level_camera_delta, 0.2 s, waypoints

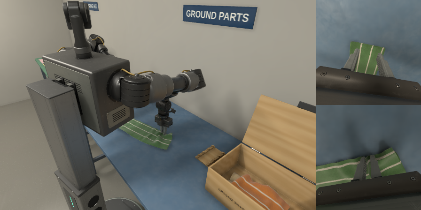R 28 788 1018, 0 100 0, 79 0 -62, 12. L -285 671 1165, 0 100 0, 62 0 78, 45. Base. Camera 803, -1 49 87, 100 1 0

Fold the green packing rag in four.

R503502498500500500533 L500500500
